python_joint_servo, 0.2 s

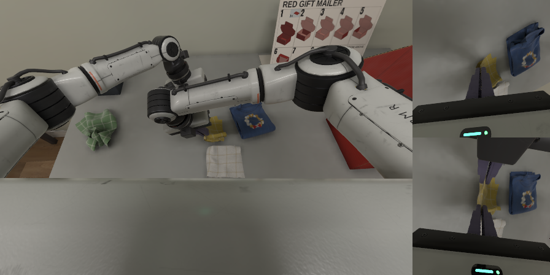R joints 78 -6 -106 82 64 -95 87, 431 7 54, 26 -34 -90, 5 -93 37, 4. L joints 67 16 -79 62 91 -75 -137, 513 14 54, -15 -37 -92, 6 -93 37, 3. Torso joints 403. Base. Head 0 62. Camera 134 0 572, 47 0 -88, 0 -100 0
right.servo_j([1.353, -0.099, -1.855, 1.431, 1.123, -1.651, 1.510])
right.gripper.move(0.004)
left.servo_j([1.169, 0.281, -1.376, 1.090, 1.585, -1.310, -2.395])
left.gripper.move(0.003)
torso.move(0.403)
base.move(0.000, 0.000, 0.000)
head.move(0.002, 1.082)

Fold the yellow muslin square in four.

right.servo_j([1.329, -0.142, -1.865, 1.371, 1.112, -1.642, 1.498])
right.gripper.move(0.007)
left.servo_j([1.149, 0.303, -1.372, 1.090, 1.585, -1.300, -2.423])
left.gripper.move(0.000)
head.move(0.001, 1.081)
